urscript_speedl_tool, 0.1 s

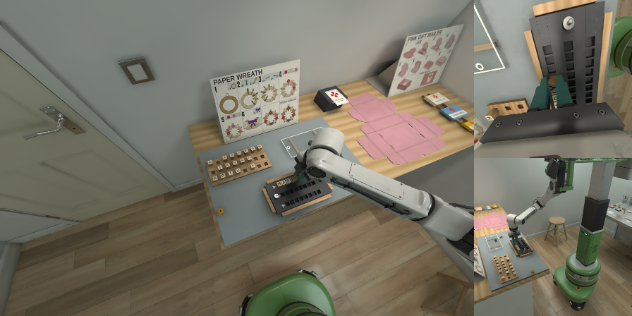R 253 592 249, 1 100 0, 34 0 -94, 17. Base. Head -20 61. Camera 670, 0 87 49, 100 0 0

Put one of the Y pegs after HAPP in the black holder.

speedl(in_tool([0.002, -0.001, 0.041, 0.00, 0.00, 0.00]), a=5)
rq_move(228)
set_base([0.000, 0.000, 0.00])
set_head([0.00, 0.00])
